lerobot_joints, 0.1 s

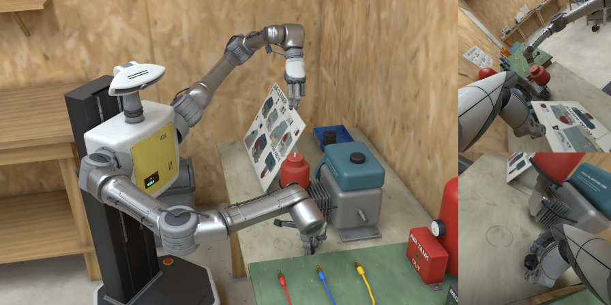R joints 82 33 -68 73 112 -66 -48, 698 14 20, 0 0 -100, -15 99 0, 43, tips 14 21 134, 26 80 135, 7 80 135, -11 44 72. L joints 122 107 -86 117 134 -76 -16, 461 372 328, 0 0 -100, -57 82 0, 65, tips 12 -10 134, 26 -91 135, 7 -91 135, -11 -44 71. Torso joints 535. Base. Camera 1143 -1070 1045, -48 72 -50, 85 53 -5
{"right_j1.pos": 81.9, "right_j2.pos": 32.6, "right_j3.pos": -67.6, "right_j4.pos": 73.3, "right_j5.pos": 112.4, "right_j6.pos": -65.9, "right_j7.pos": -48.0, "right_grip.pos": 41, "right_thumb_x.pos": 13.8, "right_thumb_y.pos": 21.4, "right_thumb_z.pos": 133.9, "right_index_x.pos": 25.5, "right_index_y.pos": 80.4, "right_index_z.pos": 135.2, "right_middle_x.pos": 6.8, "right_middle_y.pos": 80.3, "right_middle_z.pos": 135.1, "right_ring_x.pos": -10.7, "right_ring_y.pos": 43.6, "right_ring_z.pos": 71.8, "left_j1.pos": 122.2, "left_j2.pos": 107.2, "left_j3.pos": -86.0, "left_j4.pos": 116.6, "left_j5.pos": 133.7, "left_j6.pos": -76.1, "left_j7.pos": -15.7, "left_grip.pos": 63, "left_thumb_x.pos": 11.9, "left_thumb_y.pos": -9.7, "left_thumb_z.pos": 134.1, "left_index_x.pos": 25.8, "left_index_y.pos": -91.4, "left_index_z.pos": 135.4, "left_middle_x.pos": 6.8, "left_middle_y.pos": -91.4, "left_middle_z.pos": 135.4, "left_ring_x.pos": -10.8, "left_ring_y.pos": -43.7, "left_ring_z.pos": 71.0, "t1.pos": 534.7, "forward.pos": 0.0, "left.pos": 0.0, "turn_left.pos": 0.0}

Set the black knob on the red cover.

{"right_j1.pos": 81.9, "right_j2.pos": 32.6, "right_j3.pos": -67.6, "right_j4.pos": 73.3, "right_j5.pos": 112.4, "right_j6.pos": -65.9, "right_j7.pos": -48.0, "right_grip.pos": 34, "right_thumb_x.pos": 14.6, "right_thumb_y.pos": 25.2, "right_thumb_z.pos": 133.9, "right_index_x.pos": 25.5, "right_index_y.pos": 76.4, "right_index_z.pos": 135.2, "right_middle_x.pos": 6.8, "right_middle_y.pos": 75.3, "right_middle_z.pos": 135.1, "right_ring_x.pos": -10.7, "right_ring_y.pos": 43.4, "right_ring_z.pos": 72.2, "left_j1.pos": 122.2, "left_j2.pos": 107.1, "left_j3.pos": -86.0, "left_j4.pos": 116.6, "left_j5.pos": 133.7, "left_j6.pos": -76.1, "left_j7.pos": -15.7, "left_grip.pos": 63, "left_thumb_x.pos": 11.8, "left_thumb_y.pos": -9.6, "left_thumb_z.pos": 134.1, "left_index_x.pos": 25.7, "left_index_y.pos": -91.5, "left_index_z.pos": 135.4, "left_middle_x.pos": 6.8, "left_middle_y.pos": -90.7, "left_middle_z.pos": 135.4, "left_ring_x.pos": -10.8, "left_ring_y.pos": -43.7, "left_ring_z.pos": 71.1, "t1.pos": 534.7, "forward.pos": 0.0, "left.pos": 0.1, "turn_left.pos": 0.0}
